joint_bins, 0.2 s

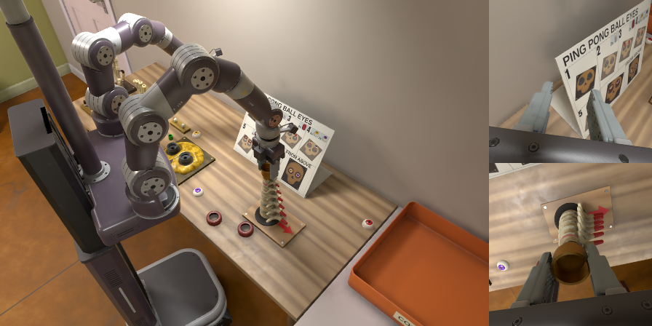R joints 2 12 34 98 0 36 167, 417 -200 251, 0 0 -100, 19 -98 0, 44. L joints 26 5 74 62 84 47 50, 541 240 268, 65 -50 -58, -61 -79 -1, 46. Torso joints 790. Base. Camera -6 -872 1093, 32 63 -71, 87 -49 -5

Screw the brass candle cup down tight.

128 127 128 129 128 128 103 159 128 128 128 128 128 128 128 124 128 128 128 128
